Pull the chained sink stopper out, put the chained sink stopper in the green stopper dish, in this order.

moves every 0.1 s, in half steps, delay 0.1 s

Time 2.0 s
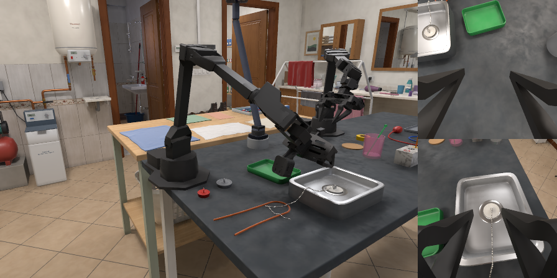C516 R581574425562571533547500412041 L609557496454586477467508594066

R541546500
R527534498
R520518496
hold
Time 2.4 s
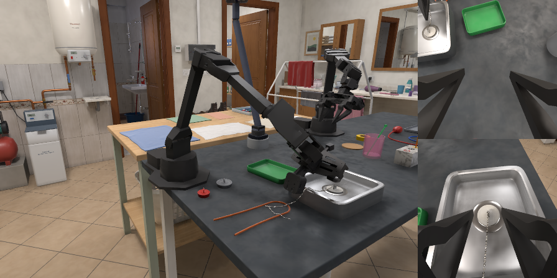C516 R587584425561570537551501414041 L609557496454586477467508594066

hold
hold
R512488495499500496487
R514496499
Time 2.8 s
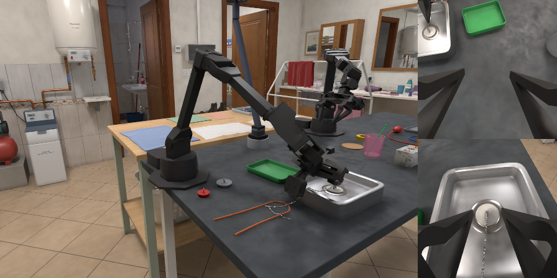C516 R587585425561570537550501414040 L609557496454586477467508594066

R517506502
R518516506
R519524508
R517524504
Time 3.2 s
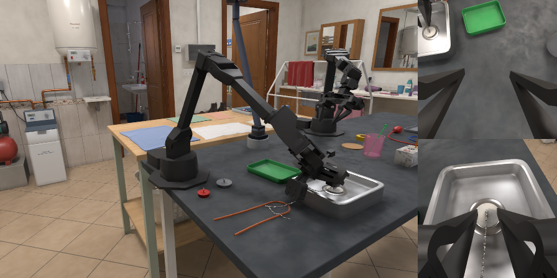C516 R588588426561570537551501414028 L609557496454586477467508594066

R513520503
R510510500
hold
hold
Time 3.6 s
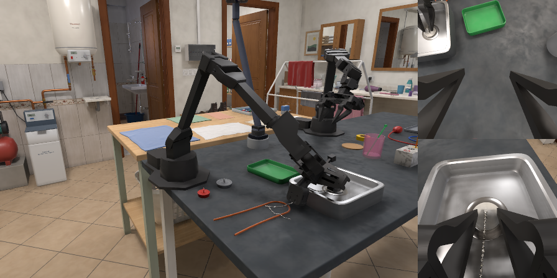C516 R589591426562569537550501414028 L609557496454586477467508594066

hold
R503502497497500500472
hold
hold
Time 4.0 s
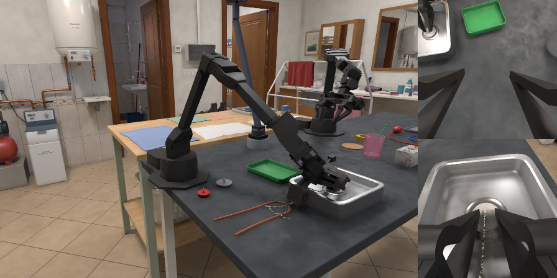C516 R590591426563569537550501413013 L609557496454586477467508594066

hold
hold
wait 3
R505490493
R508476494
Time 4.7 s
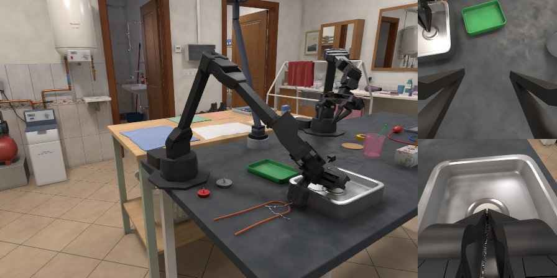C516 R589591427562569538552500414002 L609557496454586477467508594066

R508456494
R505432493
R505398493
R503370497496498493500
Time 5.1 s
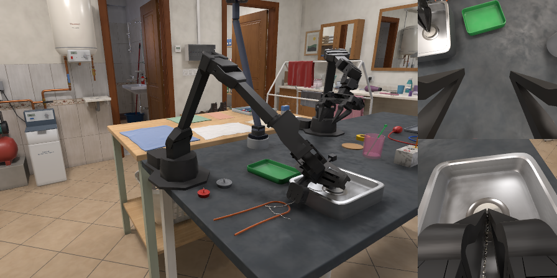C516 R589589427560570537550503413002 L609557496454586477467508594066

R497350505
R486340517495496488500
R475340533495494488500
R467348548497494487500
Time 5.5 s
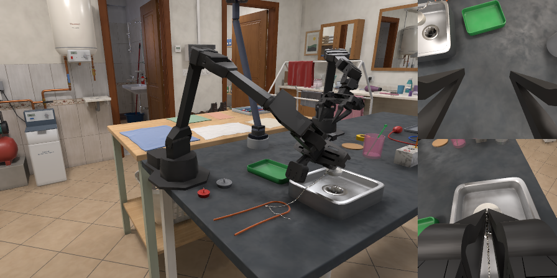C516 R587571429560570538550504414002 L609557496454586477467508594066

R460358564498494488500
R451364576500492490500
R448368582498492491500
R444370580498492491500
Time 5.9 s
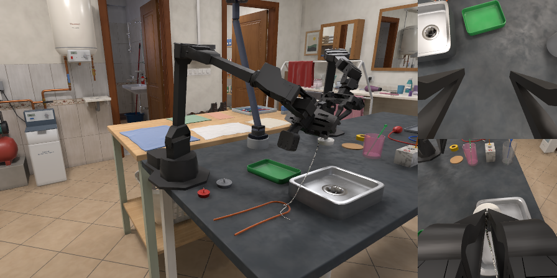C516 R581551438562567541553502415002 L609557496454586477467508594066

R438372579500494490500
R434374578501494492500
R433376576501494492500
R436380576499492493500
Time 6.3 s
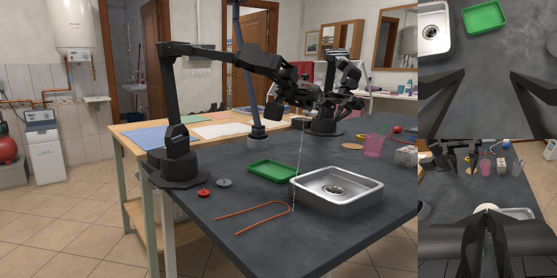C516 R572533450563565543555502417002 L609557496454586477467508594066

R439380574498492491500
R443378573500492490500
R449384570
R455396568500494490500
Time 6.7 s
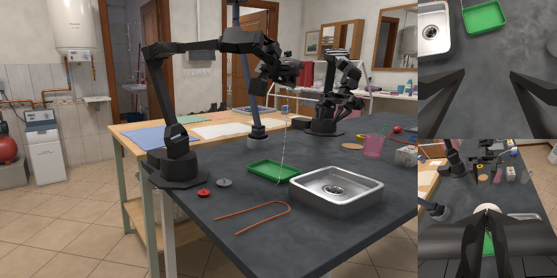C516 R563517462562564546558503419002 L609557496454586477467508594066

R461414563
R468430555497496490500
R473448546498496491500
R479460538
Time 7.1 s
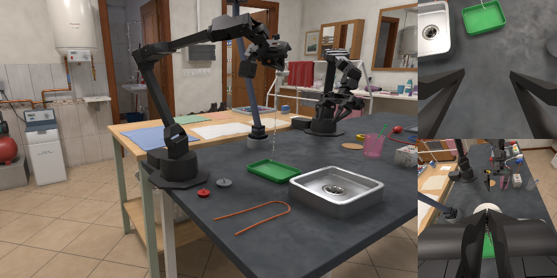C516 R557507471561563548559503420002 L609557496454586477467508594066

hold
hold
R495476507498500491500
hold
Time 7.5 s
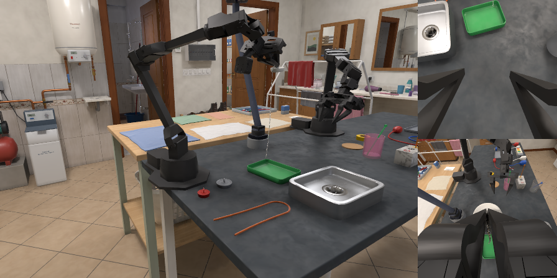C516 R555506475561563548561502421002 L609557496454586477467508594066

hold
hold
hold
R497484503
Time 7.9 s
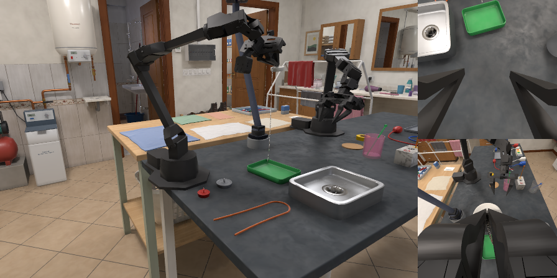C516 R555505475561562548561502420002 L609557496454586477467508594066

R497502503498500494500
R497528505
R494568505496500498500
R491600505496500501500
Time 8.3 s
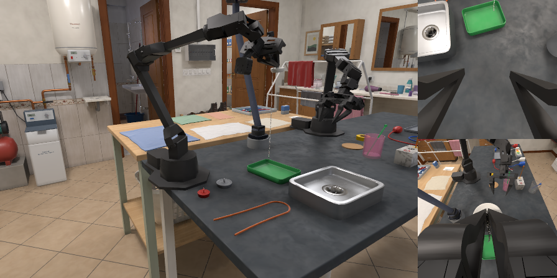C516 R556508475562563548561500420002 L609557496454586477467508594066

R492622506497500503500
R494634508497500503500
R498638510497502503500
R499640508497502503500
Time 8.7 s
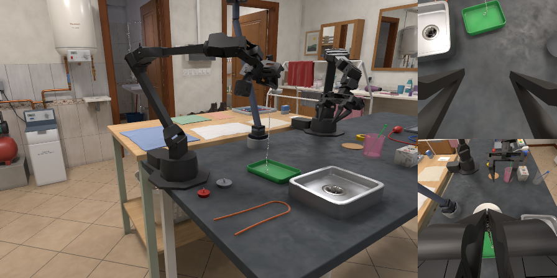C516 R555529475560566546561500421002 L609557496454586477467508594066

R501644504497502503500
R502650499498502504500
R504646492498502504500
R506640485498504507500
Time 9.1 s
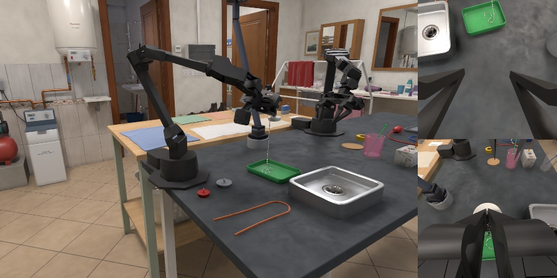C516 R555553476558568544562499421002 L609557496454586477467508594066

R516634469498504507500
R526628453
R531618446501506504500
R528606449
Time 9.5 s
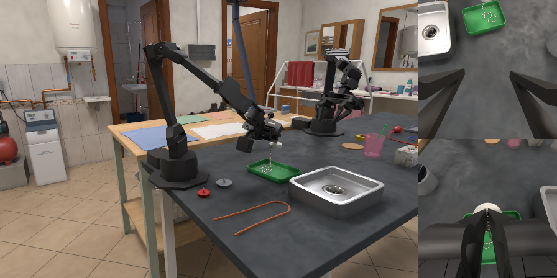C516 R557575471556571543563498422002 L609557496454586477467508594066

R519590463503506503500
R514572476
R507552486
R504536492
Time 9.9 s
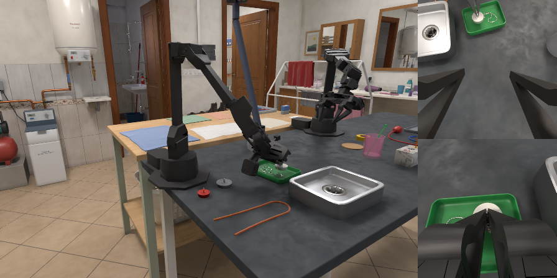C516 R560589466555572543562499422002 L609557496454586477467508594066

R501522494
hold
hold
hold
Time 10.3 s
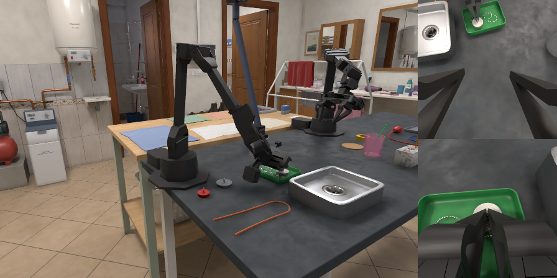C516 R561592466556570543562499421002 L609557496454586477467508594066

R495494491500504503526
R495482491
R496478493
R499472496
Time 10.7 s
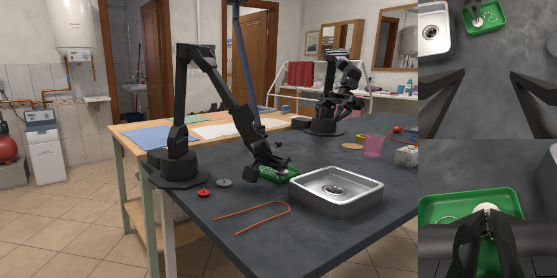C516 R560592465555571543560502420018 L609557496454586477467508594066

R502460496
R503442495
R500414490499498493500
R495386481500498490500
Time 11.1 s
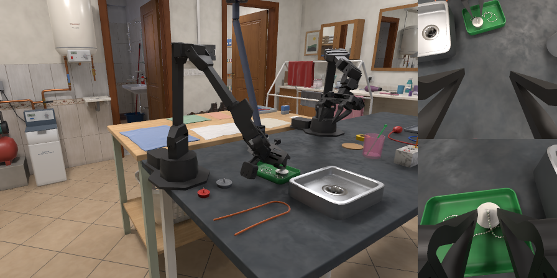C516 R559588465554572543560503420028 L609557496454586477467508594066

R484372474501498486500
R473374468501498486500
R470394470501498486500
R475418476
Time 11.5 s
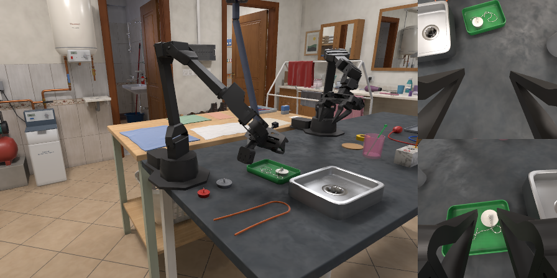C516 R555571462557569545560503420028 L609557496454586477467508594066

R486444483
hold
hold
hold
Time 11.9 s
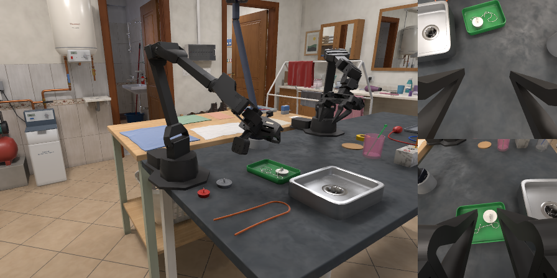C516 R552565460558568546560502420028 L609557496454586477467508594066

hold
hold
hold
hold
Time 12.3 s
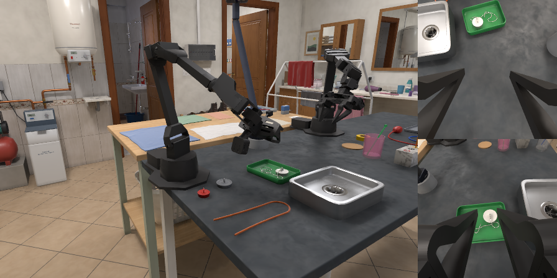C516 R552565460558568546561502420028 L609557496454586477467508594066

hold
hold
hold
hold
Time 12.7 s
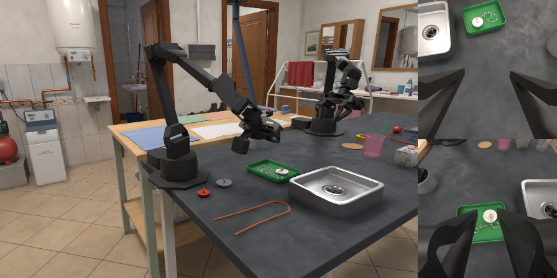C516 R552565460558568546561502420028 L609557496454586477467508594066

done
